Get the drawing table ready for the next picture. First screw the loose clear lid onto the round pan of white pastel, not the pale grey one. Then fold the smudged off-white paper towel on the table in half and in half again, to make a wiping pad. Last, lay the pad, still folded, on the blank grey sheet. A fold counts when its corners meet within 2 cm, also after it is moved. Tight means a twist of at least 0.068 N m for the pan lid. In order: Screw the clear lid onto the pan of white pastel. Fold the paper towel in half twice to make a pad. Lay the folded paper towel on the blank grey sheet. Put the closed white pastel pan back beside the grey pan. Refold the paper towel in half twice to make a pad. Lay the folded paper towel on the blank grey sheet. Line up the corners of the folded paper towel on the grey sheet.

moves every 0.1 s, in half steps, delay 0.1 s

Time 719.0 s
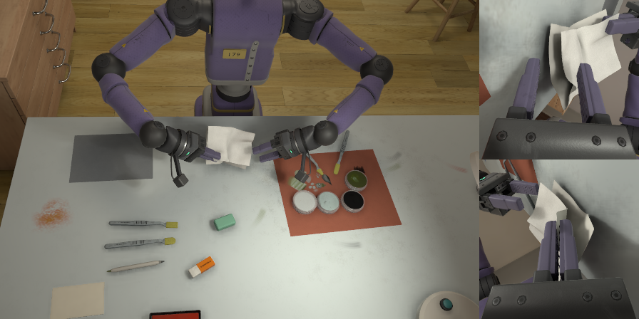C557 R509726399586550507450586496002e437697443 L535731405415551493449414496036e609689450

R500490502501500492500
hold
R500498504
hold
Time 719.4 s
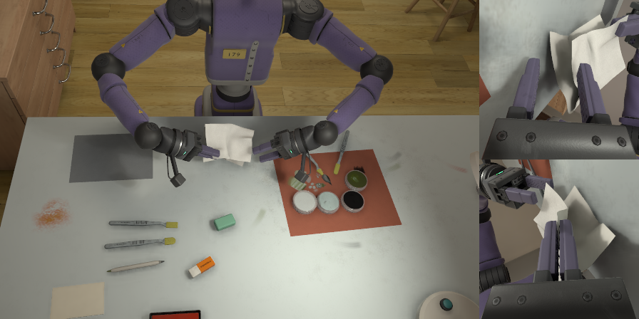C557 R509724399589546507455589496002e436697443 L535731405415551493449414496036e609689450

hold
hold
L496496498500500502497
L489496491499500506500
L483498488499500506500
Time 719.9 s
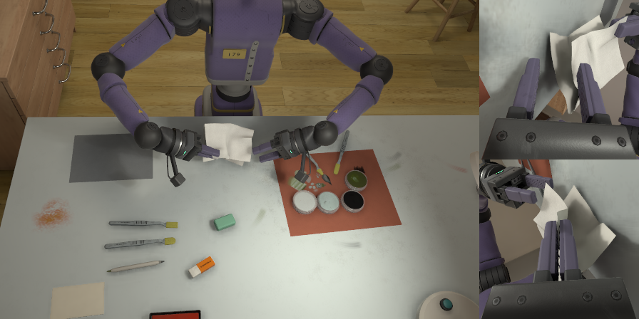C557 R508724399589546507455589496002e436697444 L534730404414550493450414496036e608689449

L477500490499500506500
L476504494498500504489
L480508498
R502498502 L484506501
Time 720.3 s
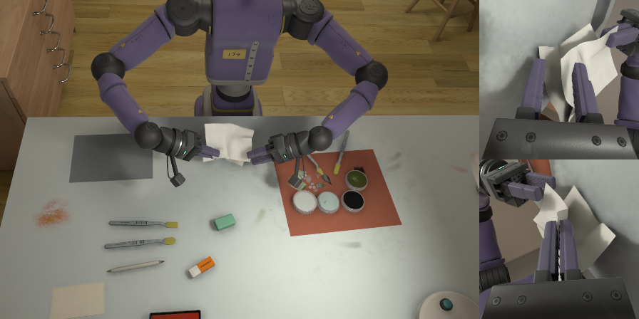C557 R508724399589546507455589496002e436697444 L529731401412547493453412496022e605692446

L490504503
L496502504
hold
hold
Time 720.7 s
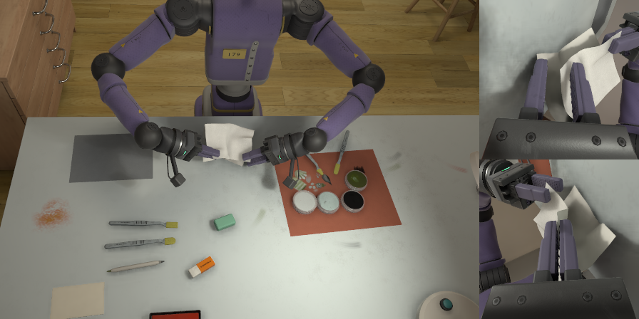C557 R509724399589546507455589496002e436697443 L527732401412547493453412496022e604692445

L502498502500500500478
hold
L500498502
hold
hold
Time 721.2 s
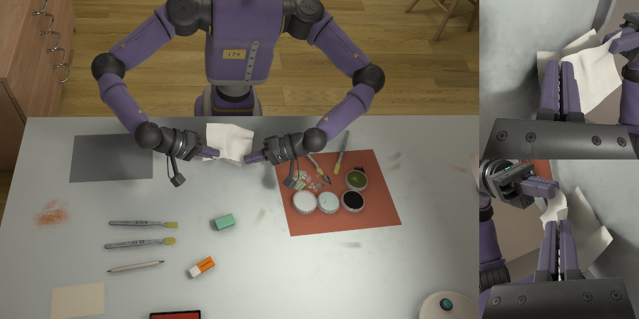C557 R509724399589546507455589496002e436697443 L527732401412547493453412496002e604692445

hold
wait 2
R498498504501500490500 L502492502499500506500
R494498503502500480500 L504486502499500514500
R488496501502500472500 L508482505498500520500
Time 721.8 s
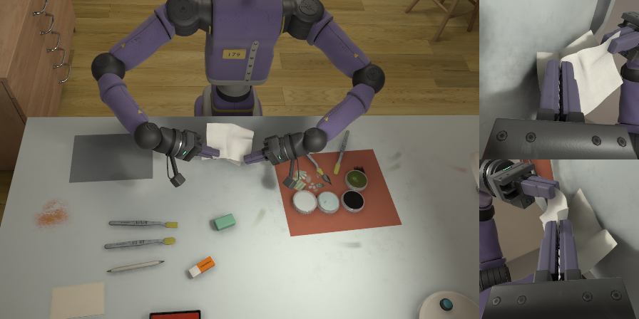C557 R508724399591541508459591497002e436699445 L527731401411544493456410496002e605694446

R486496501503500468500 L508476505498500524500
R488496503503500470500 L510474503498500528500
R490496503502500478500 L512474501498500528500
R494496501501500488500 L510478501498500522500
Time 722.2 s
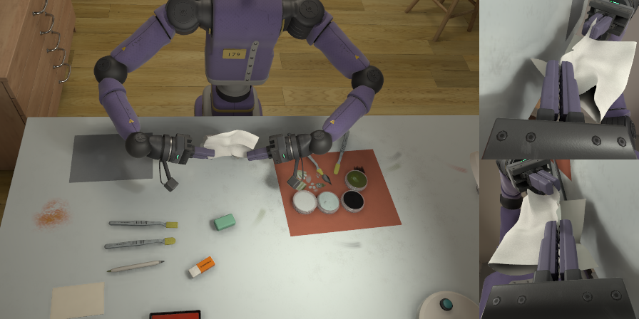C557 R505724399598520508480598499002e437704447 L529727401404527492473404498002e606699450

L508484503499500516500
hold
L506496504
hold
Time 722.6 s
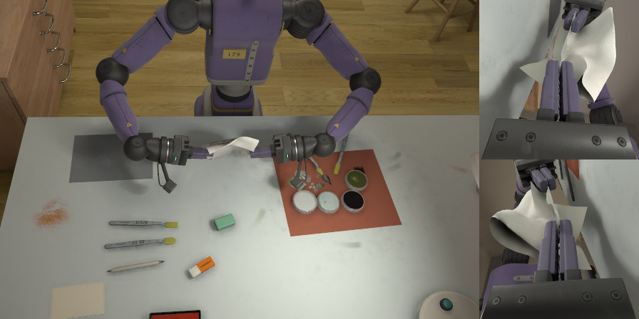C557 R505724399598516508484599499002e437704447 L529724401402517491483402499002e606701451

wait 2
R496500504
R494500503 L506498503
R492498501 L510498505
R492498501
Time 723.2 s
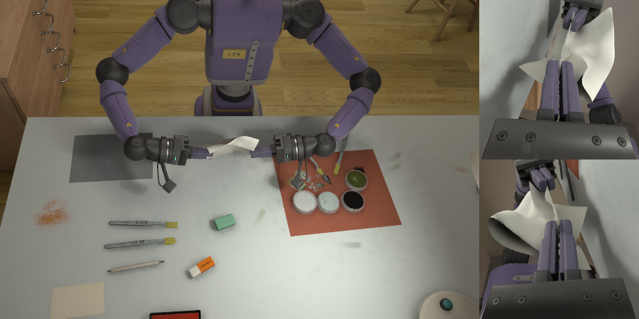C557 R505724399598516508484599499002e437704447 L530724401402517491483402499002e606701451

L508500503
R494498503
hold
hold
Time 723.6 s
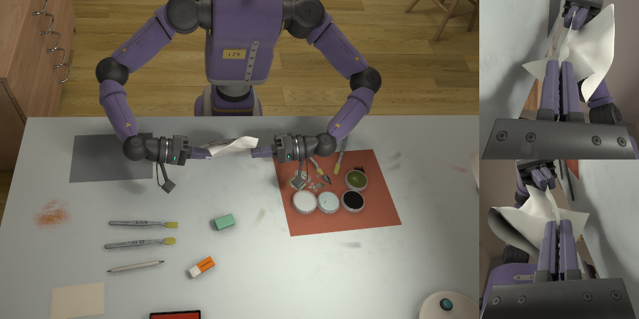C557 R504724399598516508484599499002e437704447 L530724402402517491483401498002e607701451

hold
L506498503
hold
R498498502 L502498502
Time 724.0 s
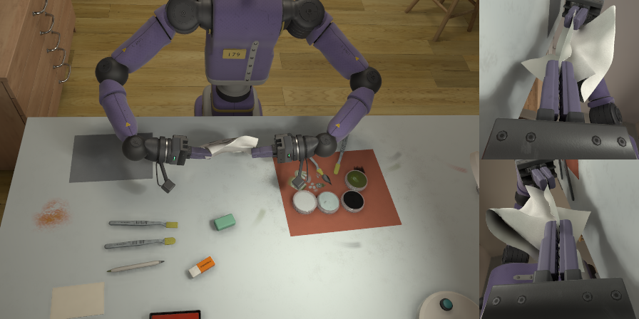C557 R504724399598516508484599499002e437704447 L530724402402517491483401498002e607701452

R500498502 L498498502500500500511
R502500504
R504500504 L500498502500500500525
hold
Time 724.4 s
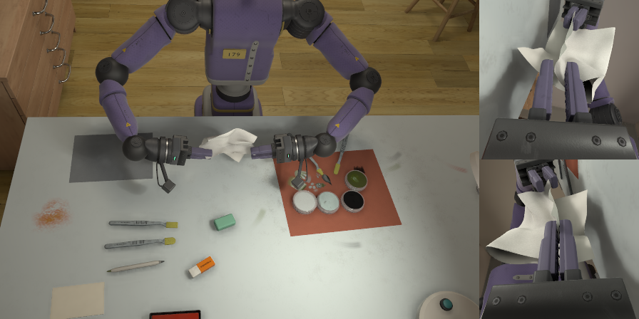C557 R505724399598517508483599499002e437704447 L530724401402517491483401498026e606701451

L504498504500502500503
L509498507500502498500
L517498508499500494507
L531496513499500490500
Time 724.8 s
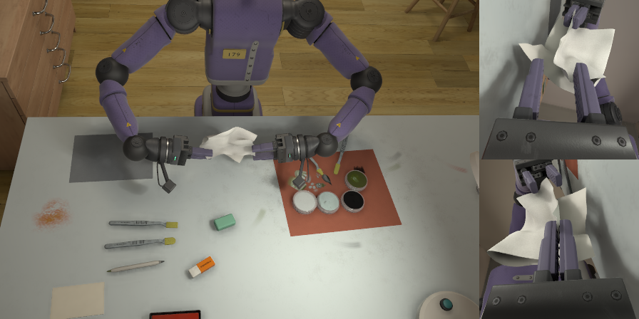C557 R505724399598517508483599499002e437704447 L532724402402519492481402499036e608700452

L539496517501500488509
L543496518501500488500
L539496515501500488500
L529496513501500490500
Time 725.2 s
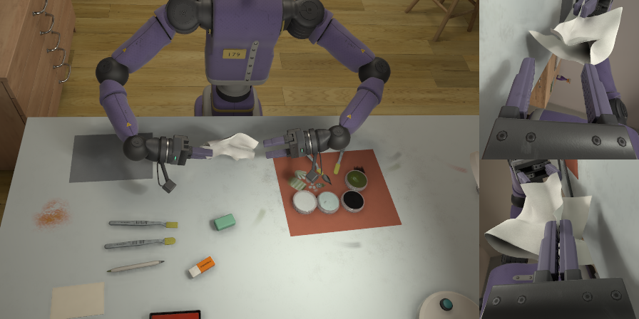C557 R505724399598517508483599499002e437704447 L541723405404528492472404498045e613695457

R500498502 L517496510
L505498506500500498500
hold
hold
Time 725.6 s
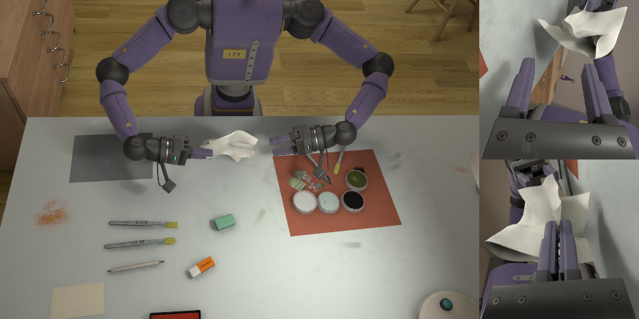C557 R505724399598517508483599499002e437704447 L543723406405531491469405498045e614694459

hold
hold
hold
hold
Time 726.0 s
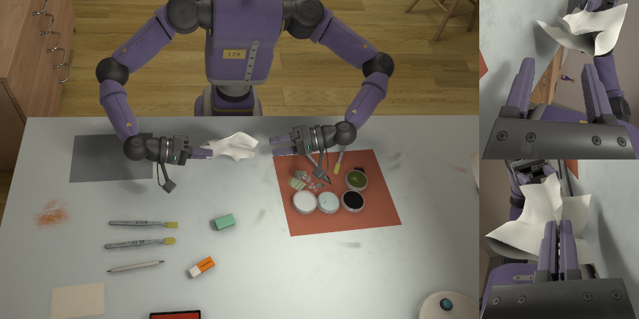C557 R505724399598517508483599499002e437704447 L543723406405531492469405498045e614694459

hold
R500494500500500498500 L498496500492504499500
R500490498501500494500 L496494498484510501500
R503484494499500490500 L493494493470516501500
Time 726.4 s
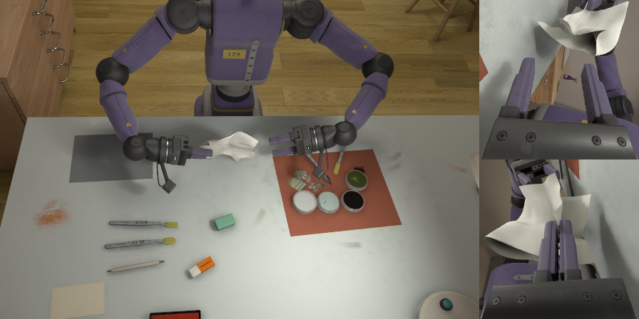C557 R505723399598515508485599499002e438704446 L543722406405530493469405504045e613694458

R503478490499500486500 L491492491458520500500
R501474488501500484500 L491490491452522502500
R501472488501500484500 L489488491450524502500
R503472488501500484500 L489488489449524504500e480506472
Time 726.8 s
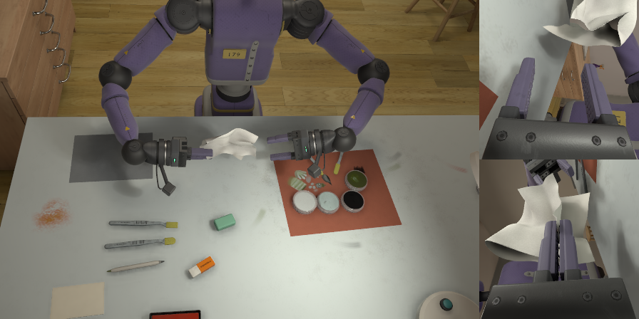C557 R505718395600504508496600500002e440706444 L541721403404528499474413542045e610697454

R501474488501500484500 L489488489449524506500
R501474488501500484500 L489488489447522506500
R503476490501500486500 L489488491449522508500
R503482494501500490500 L491488491449522510500
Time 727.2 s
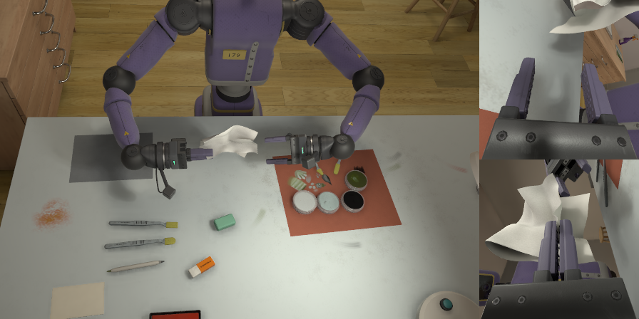C557 R505713392599493509507600501002e443707442 L538718400403524506489436576045e606699449

R500488498501500492500 L491488491449520510500
L489488491447520509500
L489488491447520511500
R502498502 L491488491451518512500
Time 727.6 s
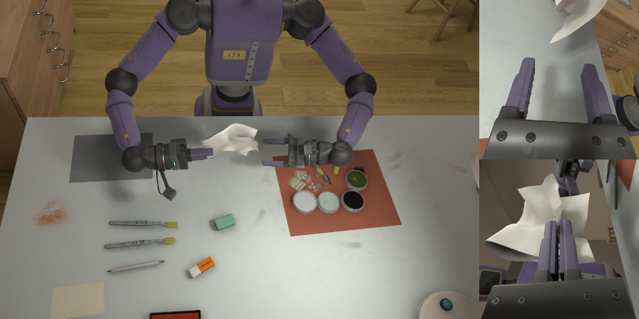C557 R505711392599489509511599501002e443708442 L536716397403520513507472596045e600701445

L491490491455516512500
L493492493465512509500
R500498504 L496494498477506506500
L498496502490502503500
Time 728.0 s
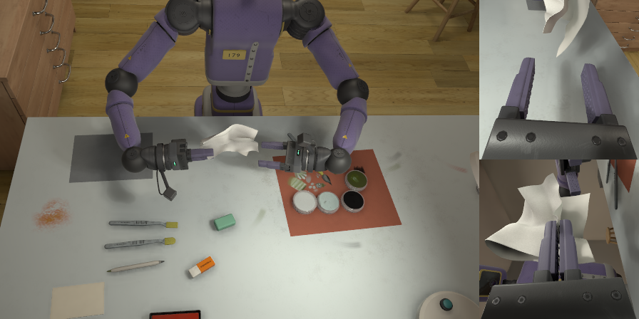C557 R505711391599489509511599501002e443708442 L534714395403517517517499599045e596702442

L500498504
L502498504500500500500
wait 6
L496500506494502501500
L491502507488502503494
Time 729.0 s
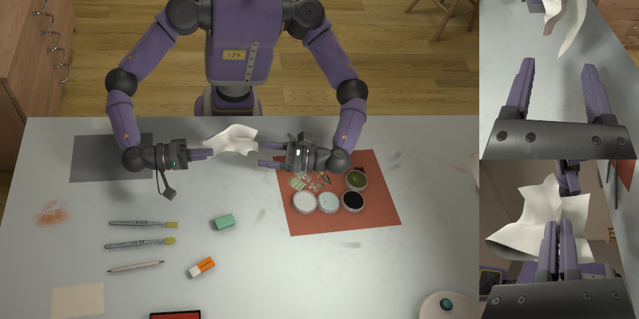C557 R505711391599489509511599501002e443708442 L534714395403517517517501599045e596703442

L485504509482504502500
L479506510476504504494
L475506510473504506500
L475506512476504504495
